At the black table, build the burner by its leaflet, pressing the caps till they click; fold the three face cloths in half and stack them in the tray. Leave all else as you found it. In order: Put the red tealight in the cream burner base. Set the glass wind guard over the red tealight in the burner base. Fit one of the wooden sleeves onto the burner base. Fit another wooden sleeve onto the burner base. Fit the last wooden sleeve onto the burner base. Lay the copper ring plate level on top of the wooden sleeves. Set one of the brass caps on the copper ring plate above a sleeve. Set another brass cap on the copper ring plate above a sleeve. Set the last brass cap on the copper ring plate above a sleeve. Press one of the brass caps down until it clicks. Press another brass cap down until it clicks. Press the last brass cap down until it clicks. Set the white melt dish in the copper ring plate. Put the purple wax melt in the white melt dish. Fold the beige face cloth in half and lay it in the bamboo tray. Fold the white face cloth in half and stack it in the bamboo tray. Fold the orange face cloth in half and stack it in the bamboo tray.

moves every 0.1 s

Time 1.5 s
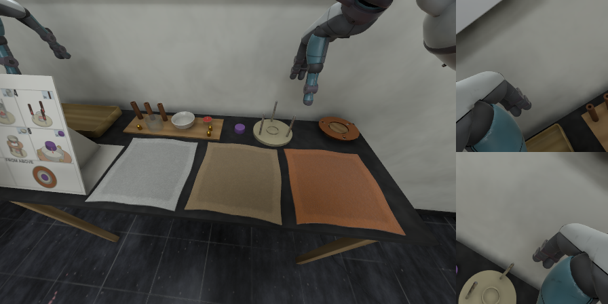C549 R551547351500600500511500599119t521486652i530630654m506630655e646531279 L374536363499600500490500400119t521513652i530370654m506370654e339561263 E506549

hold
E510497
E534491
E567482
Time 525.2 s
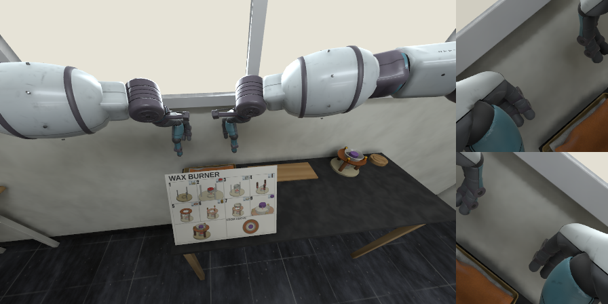C542 R504598375500600497475503597078t521509653i530607655m506607655e619516320 L455598369500600497493497400078t521491653i530393655m506393655e355523286 E495542

R501485497t500498500i500502500m500502500 L499485497t500502500i500498500m500498500e499492496
R501488498t500495500i500505500m500505500 L499487497t500505500i500495500m500495500
R501489499t500498500i500502500m500502500 L499489498t500502500i500498500m500499500
R501491499t500495500i500505500m500505500 L499491499t500504500i500496500m500496500
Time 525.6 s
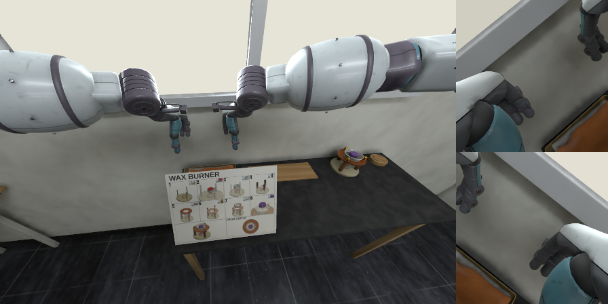C542 R505592374500600496475503597087t521504654i530612655m506612655e620513319 L455592367500600497493497400086t521495653i530389655m506389655e354520284 E495542

R501494499t500493500i500507500m500507500 L499493500t500507500i500494500m500493500
R501497500t500490500i500510500m500510500 Lt501510500i500491500m500490500
Rt500489499i500506500m500511499 L500499500t501511500i500492500m500489500
R500500500t501490499i500510499m500511500 Lt500510499i500489499m500489500
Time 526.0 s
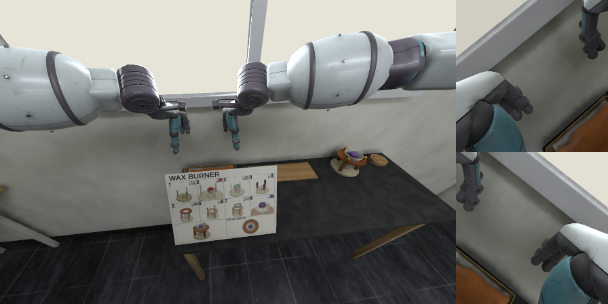C542 R505591374500600496475504597110t521492653i530622655m506624654e621513319 L454591367500600496493496400110t522508653i530378655m506377655e354520284 E495542

Rt501492499i500508499m500508500 Lt500508498i500491499m500491500
Li500494499
hold
hold
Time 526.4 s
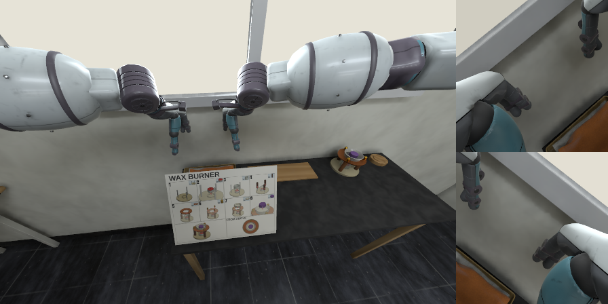C542 R505591374500600496475504597119t522486652i530629654m506630655e621513319 L454591367500600496493496400119t521513652i530370654m505370655e354520284 E495542

hold
hold
hold
hold
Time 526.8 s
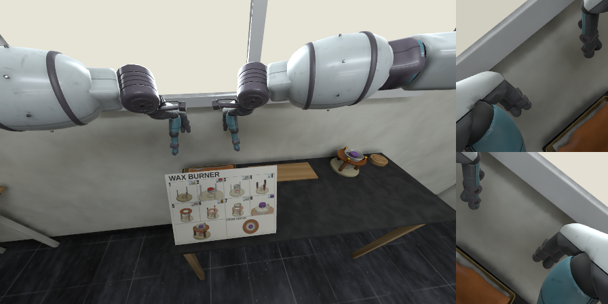C542 R505591374500600496475504597119t522486652i530629654m506630655e621513319 L454591367500600496493496400119t521514652i530370654m505370655e354520284 E495542

hold
hold
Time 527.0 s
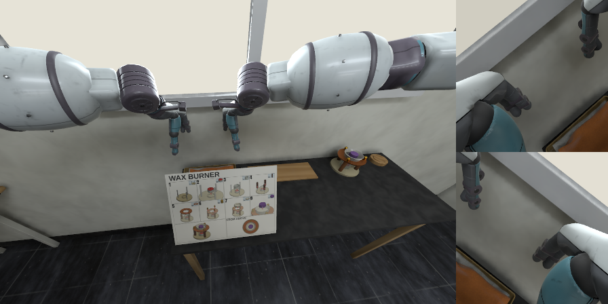C542 R505591374500600496475504597119t522486652i530629654m506630655e621513319 L454591367500600496493496400119t521514652i530370654m505370655e354520284 E495542

hold
hold
hold
hold
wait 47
done
